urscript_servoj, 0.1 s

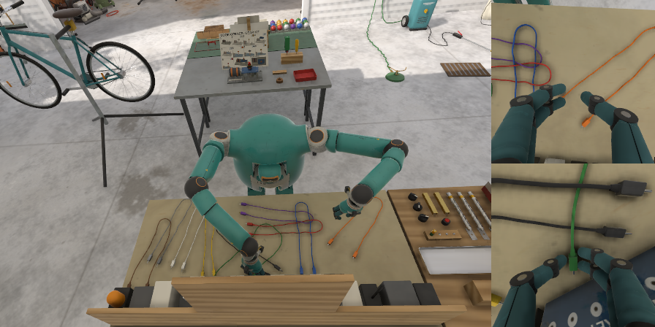R joints 117 40 -113 78 109 -57 -3, 577 -96 868, 11 0 -99, 52 85 6, 16, tips 0 -18 145, 12 15 146, -12 14 147. L joints 82 89 -55 115 112 -99 -41, 370 311 994, -22 -5 -97, -2 100 -5, 22, tips 0 20 145, 12 -19 146, -12 -19 146. Torso joints 450. Base. Camera 977 -11 2038, -67 -8 -74, -1 100 -10
servoj([2.0402, 0.6895, -1.9761, 1.3638, 1.9027, -0.9949, -0.0479]) # right
rq_move(223) # right
set_thumb([0.000, -0.018, 0.145]) # right
set_index([0.012, 0.015, 0.146]) # right
set_middle([-0.012, 0.014, 0.147]) # right
servoj([1.4261, 1.5518, -0.9537, 2.0111, 1.9495, -1.7216, -0.7112]) # left
rq_move(211) # left
set_thumb([0.000, 0.020, 0.145]) # left
set_index([0.012, -0.019, 0.146]) # left
set_middle([-0.012, -0.019, 0.146]) # left
set_torso([0.450])
set_base([0.000, 0.000, 0.0000])

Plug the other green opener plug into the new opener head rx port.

servoj([2.0352, 0.6889, -1.9775, 1.3642, 1.8986, -0.9844, -0.0459]) # right
rq_move(255) # right
set_thumb([0.000, -0.014, 0.146]) # right
set_index([0.012, 0.010, 0.146]) # right
set_middle([-0.012, 0.009, 0.147]) # right
servoj([1.4286, 1.5510, -0.9527, 2.0078, 1.9498, -1.7240, -0.7125]) # left
set_base([0.000, 0.000, 0.0002])
